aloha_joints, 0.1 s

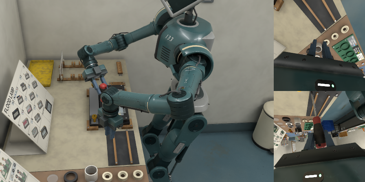R joints 57 13 -58 80 101 -80 115, 420 87 231, -39 69 -61, -87 -50 -1, 33. L joints 107 69 -123 113 -91 72 -100, 399 334 178, 0 -1 -100, -61 80 -1, 20. Torso joints 458. Base. Camera 461 1297 1124, -14 -80 -59, -99 12 7
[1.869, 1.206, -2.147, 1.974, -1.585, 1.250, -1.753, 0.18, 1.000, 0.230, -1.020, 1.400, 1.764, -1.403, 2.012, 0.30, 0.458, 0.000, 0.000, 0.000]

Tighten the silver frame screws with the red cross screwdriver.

[1.869, 1.206, -2.147, 1.974, -1.586, 1.250, -1.752, 0.18, 0.988, 0.237, -1.023, 1.411, 1.759, -1.397, 2.010, 0.19, 0.458, 0.000, 0.000, 0.000]
